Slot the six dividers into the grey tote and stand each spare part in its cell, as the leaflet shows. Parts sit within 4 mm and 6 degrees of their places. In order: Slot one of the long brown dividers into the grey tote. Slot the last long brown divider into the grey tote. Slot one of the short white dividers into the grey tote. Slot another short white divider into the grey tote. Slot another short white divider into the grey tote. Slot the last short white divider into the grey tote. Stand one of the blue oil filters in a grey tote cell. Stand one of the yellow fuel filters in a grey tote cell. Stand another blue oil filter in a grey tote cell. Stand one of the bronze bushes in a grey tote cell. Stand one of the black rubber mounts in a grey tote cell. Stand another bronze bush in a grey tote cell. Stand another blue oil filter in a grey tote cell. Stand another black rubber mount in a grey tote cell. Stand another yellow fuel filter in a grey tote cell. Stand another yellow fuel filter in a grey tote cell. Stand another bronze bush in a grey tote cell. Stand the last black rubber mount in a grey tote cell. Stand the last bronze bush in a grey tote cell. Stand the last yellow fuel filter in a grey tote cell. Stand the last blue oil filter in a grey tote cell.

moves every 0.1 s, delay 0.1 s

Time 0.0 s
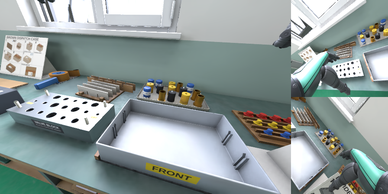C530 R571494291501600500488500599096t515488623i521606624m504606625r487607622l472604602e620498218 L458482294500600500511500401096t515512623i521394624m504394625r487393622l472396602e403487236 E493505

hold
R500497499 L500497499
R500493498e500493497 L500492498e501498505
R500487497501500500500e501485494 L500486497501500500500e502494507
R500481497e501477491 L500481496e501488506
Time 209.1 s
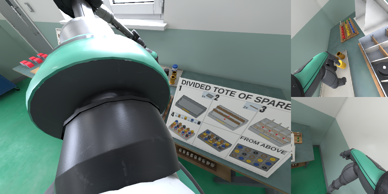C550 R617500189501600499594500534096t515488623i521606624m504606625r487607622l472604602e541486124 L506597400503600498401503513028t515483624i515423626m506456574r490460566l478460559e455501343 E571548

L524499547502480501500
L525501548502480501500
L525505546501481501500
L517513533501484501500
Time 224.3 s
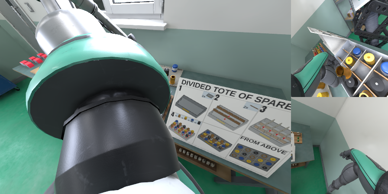C550 R617500189501600499594500534096t515488623i521606624m504606625r487607622l472604602e541486124 L489595358500600501432500573019t515478624i515433625m507455563r490458556l478459551e446487328 E571548

L486516487499510501500
L495513496499505501500
hold
L500499500500501500500
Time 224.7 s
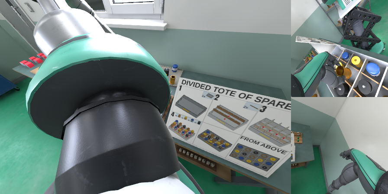C550 R617500189501600499594500534096t515488623i521606624m504606625r487607622l472604602e541486124 L482600351500600500443500582019t515478624i515433625m507455563r490458556l478459551e445488328 E571548

hold
L499500499
L499508500
L500518500
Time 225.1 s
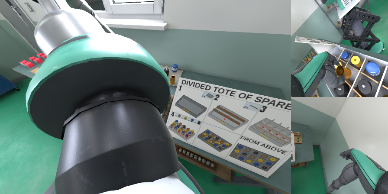C550 R617500189501600499594500534096t515488623i521606624m504606625r487607622l472604602e541486124 L482600352500600500444500583019t515478624i515433625m507455563r490458556l478459551e445488329 E571548

L500526499
L499529499
L499524499
L499518500
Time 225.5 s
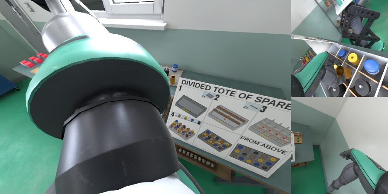C550 R617500189501600499594500534096t515488623i521606624m504606625r487607622l472604602e541486123 L482610351500600499444501583019t515478624i515433625m507455563r490458556l478459551e446493334 E571548

L500511499
L500508500
L500504500
hold
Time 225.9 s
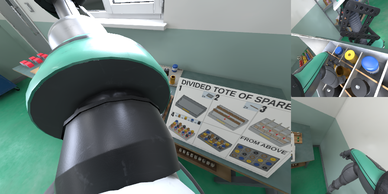C550 R617500189501600499594500534096t515488623i521606624m504606625r487607622l472604602e541486124 L482616351500600500444500583019t515478624i515433625m507455563r490458556l478459551e447497337 E571548

hold
hold
L500499500t500494499i501505499
Lt499500500i500501500
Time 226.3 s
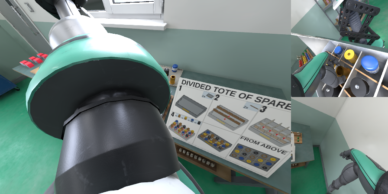C550 R617500189501600499594500534096t515488623i521606624m504606625r487607622l472604602e541486124 L482617351500600500444500583019t515478624i515433625m507455563r490458556l478459551e447498337 E571548

Lt500501500i500499500
Lt500502500i500499500
Lt500502500i500498500
Lt500502500i500498500
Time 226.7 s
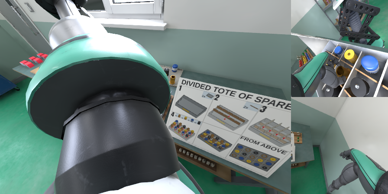C550 R617500189501600499594500534096t515488623i521606624m504606625r487607622l472604602e541486124 L482617351500600500444500583023t515480624i515430625m507455563r490458556l478459551e447498337 E571548

hold
Li500497500m500501505r500500503l500500503
Li500497500m500502507r500501504l500501503
Lt500499500m500502507r500502507l501502506
L500494499m499500506r500501504
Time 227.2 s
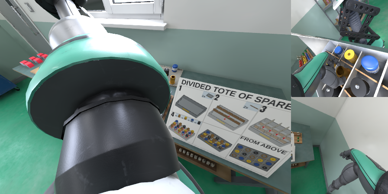C550 R617500189501600499594500534096t515488623i521606624m504606625r487607622l472604602e541486124 L482617351500600500444500583025t515481624i515427625m507456568r490458559l478459554e447498337 E571548

L500483499m499500504r500500504l500500503
L503469503500498500500m500500503r500500502l500500502
L508458510500495500500r500500502
L515461521499491499500r500500502
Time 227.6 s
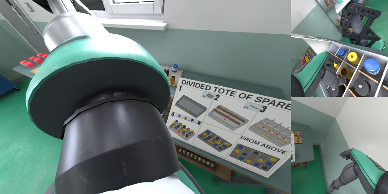C550 R617500189501600499594500534096t515488623i521606624m504606625r487607622l472604602e541486124 L482608352500600500442500582024t515480624i515426625m506457573r490459564l478461558e447493334 E571548

L524474533498487498500l501500501
L531488542497484498500r500501501
L534496547497482498500
L535498547498482497500e506524520
